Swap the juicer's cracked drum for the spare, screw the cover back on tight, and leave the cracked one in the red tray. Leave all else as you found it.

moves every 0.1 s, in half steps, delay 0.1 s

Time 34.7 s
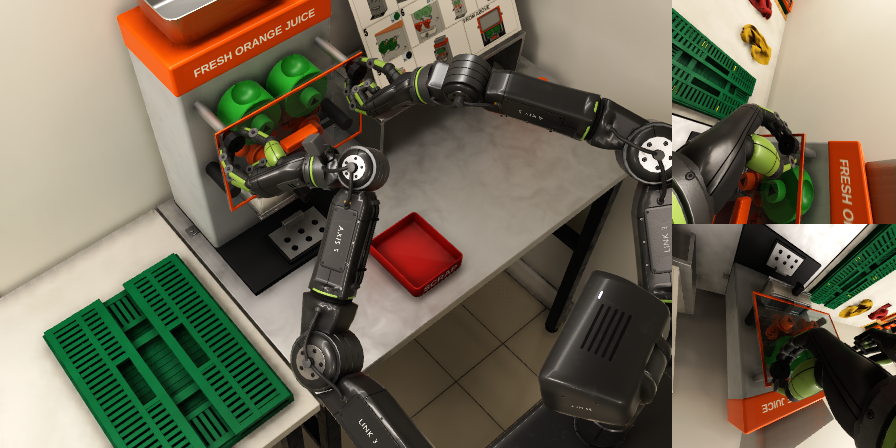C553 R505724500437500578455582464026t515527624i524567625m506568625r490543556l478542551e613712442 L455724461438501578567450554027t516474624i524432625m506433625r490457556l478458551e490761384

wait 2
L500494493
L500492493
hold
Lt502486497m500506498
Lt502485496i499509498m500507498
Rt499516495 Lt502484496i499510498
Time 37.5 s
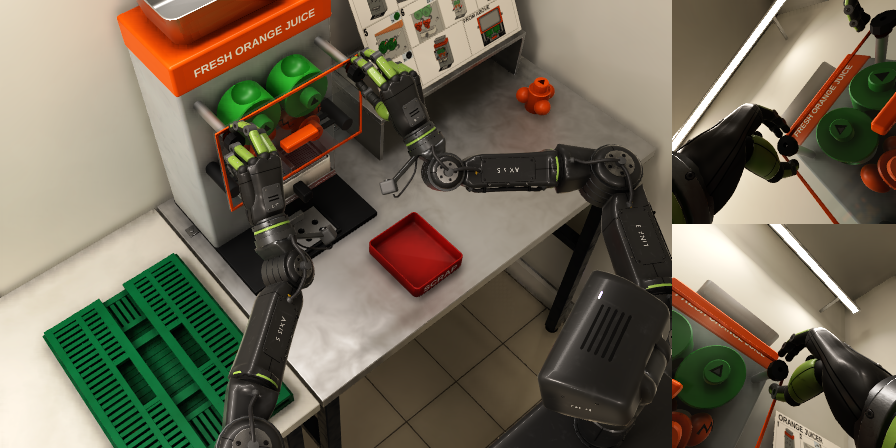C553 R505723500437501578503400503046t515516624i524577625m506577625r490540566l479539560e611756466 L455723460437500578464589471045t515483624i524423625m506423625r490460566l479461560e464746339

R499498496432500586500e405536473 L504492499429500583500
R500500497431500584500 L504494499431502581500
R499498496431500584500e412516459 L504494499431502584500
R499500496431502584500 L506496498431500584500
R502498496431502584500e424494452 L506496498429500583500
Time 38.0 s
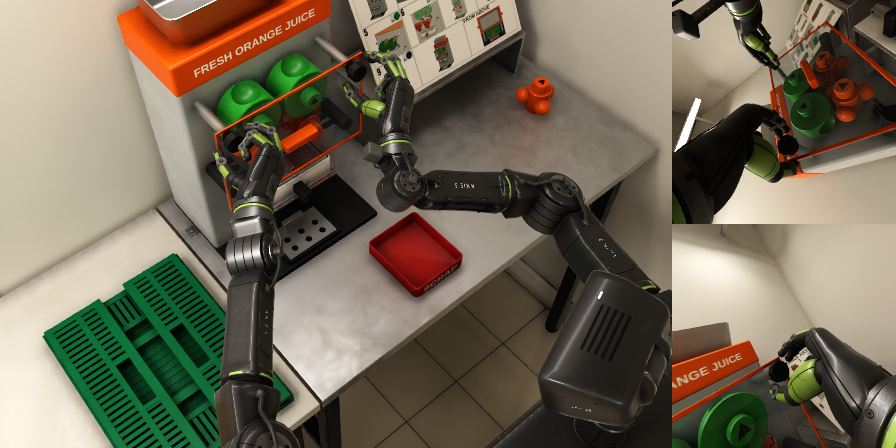C553 R505723500437500577564444552046t515516624i524577625m506577625r490540566l479539560e587765459 L455723460437499578423516438045t515483624i524423625m506423625r490460566l479461560e472727332

R502498499431500584500 L506496501429500583500e548452544
R502498499439500575500 L506498501437500572500
R502500499451500559500 L506500501450498557500
R503498498470500537500 L504498499467498537500
R503496498488500517500 L504498499486500515500
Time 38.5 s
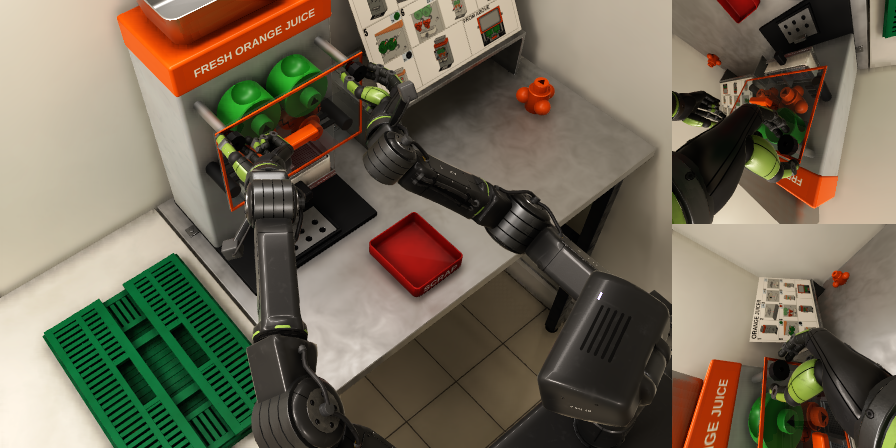C553 R504723500437500578571542557046t515516624i524577625m506577625r490540566l479539560e572762448 L455722460438499578450423460045t515483624i524423625m506423625r490460566l479461560e485714341

hold
R502496499502500499500
hold
hold
hold
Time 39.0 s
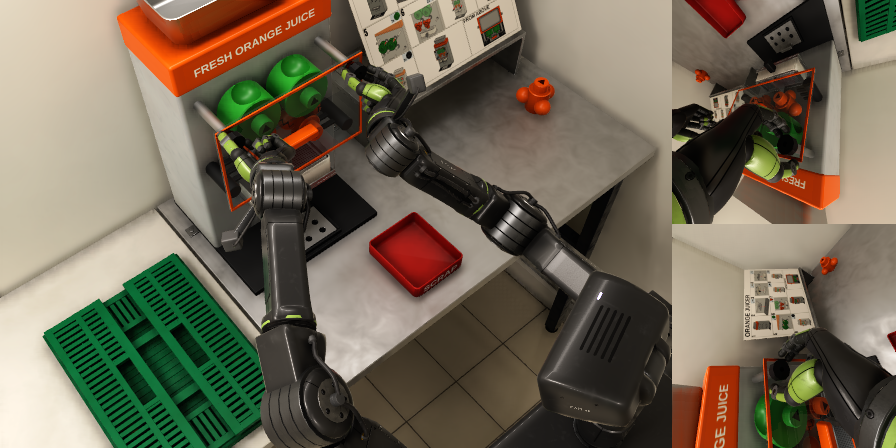C553 R504723500437500578567550554046t515516624i524577625m506577625r490540566l479539560e571762447 L455722460438500578455418464045t515483624i524423625m506423625r490460566l479461560e487713343

L506500501
hold
L504500502
hold
L504498499
Rt500502500i500498500m500498500 Lt500498500i500502500m500503500
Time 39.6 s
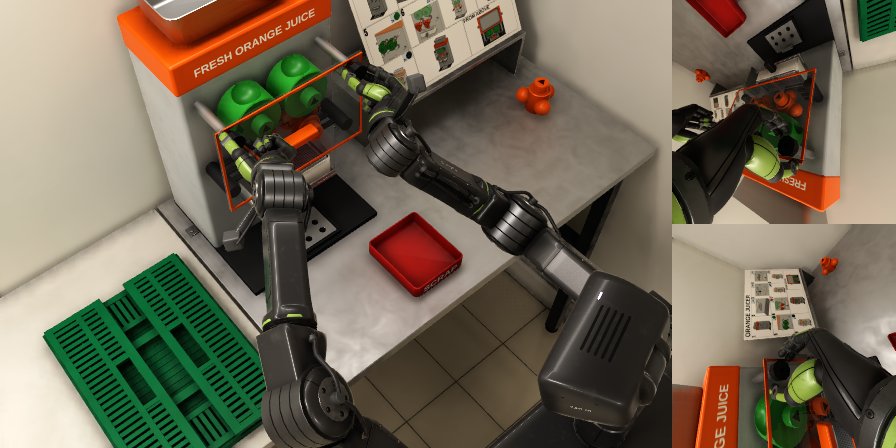C553 R504723500437500578567550554046t515516624i524577625m506577625r490540566l479539560e571762447 L455723461438500578455418464045t515483624i524423625m506423625r490460566l479461560e487713343

Rt500512500i500488500m500488500 Lt500488500i500512500m500512500
Ri500488500 Lm500512500
Rt500508500i500496500m500493500 Lt500490500i500507500m500505500
Rt501503499i500499499m500500499 Lt500501500i500501500m500501500
Rt501510497i499496498m500497498r500500497l500500498 Lt501494499i499504499m500503499r500500499l500500499
Rt502517495i499491497m499494497l501500497 Lt501487496i499508497m500507497r500500497l500500497
Ri499492498r500500497 Lt502482495i499510497m500509496
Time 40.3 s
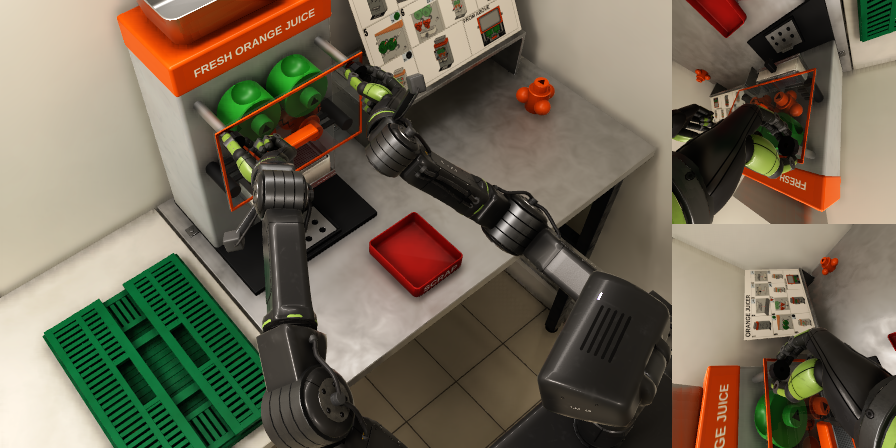C553 R504723500437500578567550555028t515525624i524568625m507568625r490540565l479539559e571762447 L455723461438500578455418464029t515476624i524432626m506433626r490460566l479461560e487713343

Rt501517496i499491498m500493498r500500497l501501497 Lt502484496i499509498m500507497r500500497
R504498499509500488500m500493498r500500497 L504498499509500488500t501488498i499508499m500506499r500500497l501499497
R504498499521500474500r500500497l500500498 L503498498521500474500
R504498499537500455500i499491498r500500497l500500498e524508522 L503498498538500457500i499507498r500500497
R504496499552500439500 L504498499552500439500t503487497r500500497l500500498
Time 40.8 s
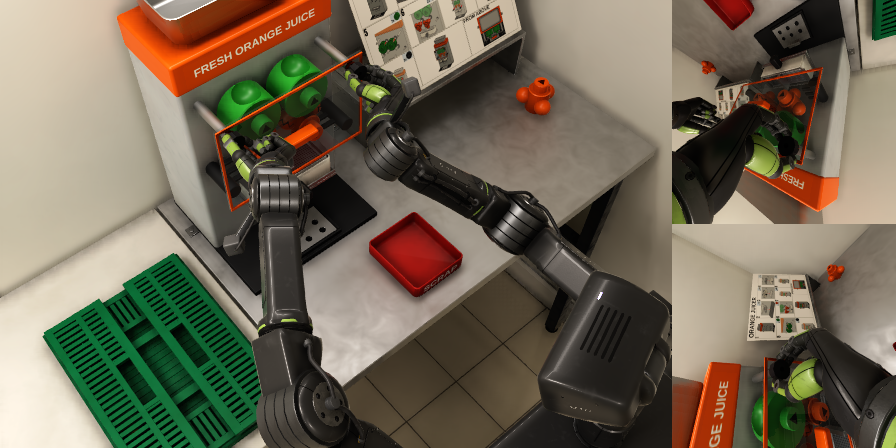C553 R504723500437500578572539558026t515526624i524568625m506567625r490540561l479540555e572763448 L455723461438500578448426458026t514475624i524434626m507434625r490460561l479460555e485714341

R504496499559500431500r500501497l500501498 L504498499557500430500t504485496i499507498m499506497l500500498
R504496499559500429500e557506540 L504498499559500429500t504483495i499508498m499507497r500499497l500500498
R504496499559500429500 L504498499559500429500t504481495i499509498m499508497l500499498
R504496499559500429500r499501499l500501499 L504498499561500427500
R504496499559500429500e570484533 L504500499561500427500r499499499
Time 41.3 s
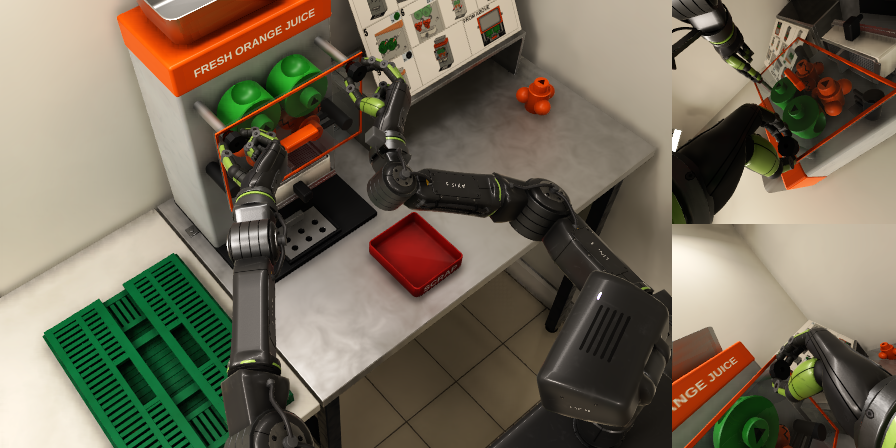C553 R504723499437500578571458557026t514526624i524567625m506567625r491541557l479541552e585765458 L455723461437500578422499437026t514475624i524434625m506435625r490459557l479460552e474724333

R504496499559500429500 L504500499560500430500l500499499
R504496499559500429500t502517495m500494498r500501499l500501499 L504500499560500430500
R504494499559500429500e577466520 L504500499561500427500t505482495r500498499e475566534
R504494499559500429500 L504500499561500427500
R503494498559500429500e572454506 L506500501559500429500e493554555
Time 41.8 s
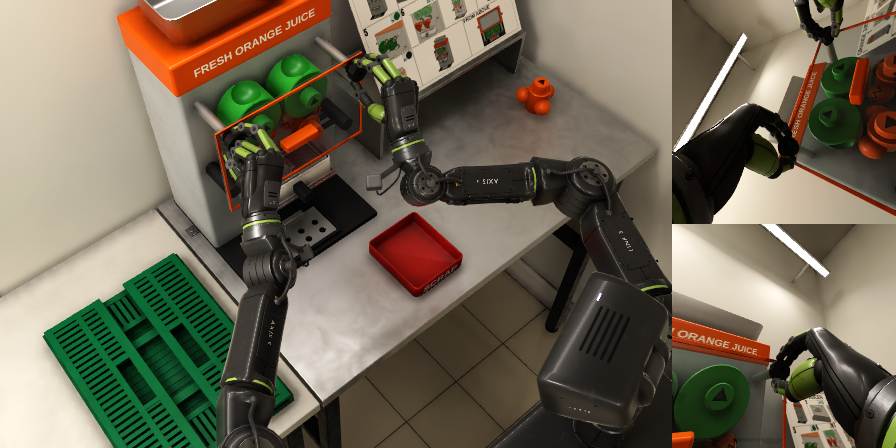C553 R504723499438500578519403516026t515526624i524567625m506566625r490542556l478542551e606759465 L455722460437500578451577460026t514475624i524434626m506435625r490458556l478458551e466741336

R503496498557500430500 L506500501559500429500
R503496498558498427500e560446493 L506500501560500430500e510546570
R500496497558498427500 L506500501561500427500
R500496497559500429500e537438480 L507498500561500427500i498511497e527538577
R500496497559500429500 L506498501559500429500
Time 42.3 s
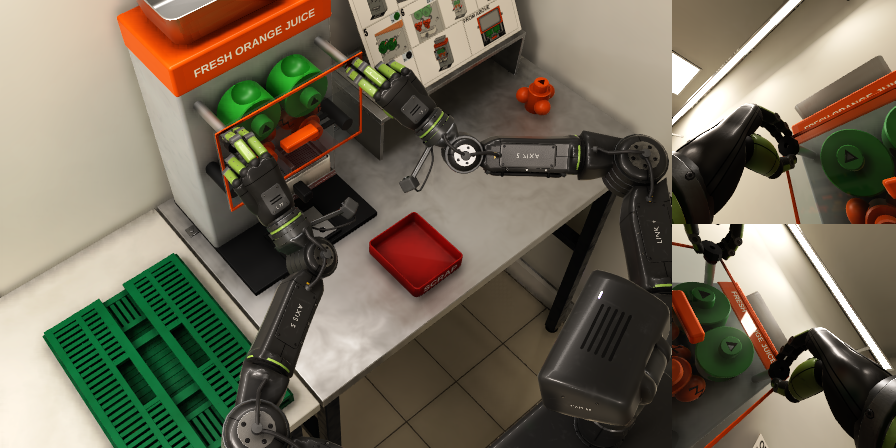C553 R505723500438500578453420463026t515526624i524567625m506566625r490542556l478542551e623745464 L455723460438500578515598512026t515475624i524433626m506435625r490457556l478458551e466755352

R500496497558500427500 L507496500559500429500e538526574
R499496496558500427500 L507496500561500427500
R499496496558500427500 L507496500561500427500
R499498496558500427500 L507496500561500427500e549508563
R499498496558502427500 L507494500561500427500
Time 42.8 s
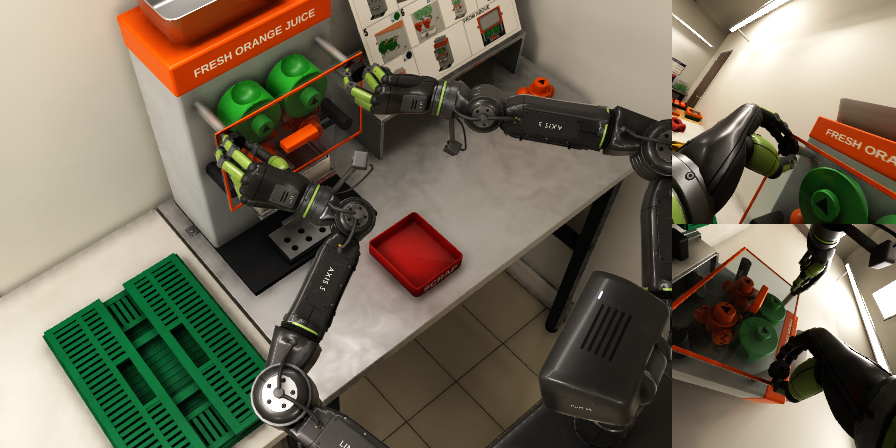C553 R505723500437499578422496437026t516526624i524567625m506566625r490542556l478542551e626726455 L455723460438500578569547555026t515475624i524433626m506435625r490457556l478458551e476762370

R499498496558502427500 L506494498561500427500
R499498496556502428500 L506494498559502429500e544492539
R500498497549502439500 L506494498551502437500
R500498497538500454500e463484480 L506494498540500453500
R500498497522500473500 L506494498522500473500
